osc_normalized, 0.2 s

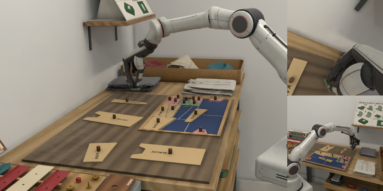R 874 13 73, 1 0 -100, 100 4 1, 3, tips 21 54 177, 34 77 178, 9 78 178, -14 58 90, -30 56 81. Base. Camera -323 1276 503, 65 -71 -27, -75 -66 -3

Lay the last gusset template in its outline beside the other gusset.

[-0.115, -0.047, 0.043, 0.002, -0.003, -0.281, 1.00, 0.000, 0.000, 0.000, 0.000, 0.000, 0.000, 0.000, 0.000, 0.000, 0.000, 0.000, 0.000, 0.000, 0.000, 0.000, 0.000, 0.000, 0.000]
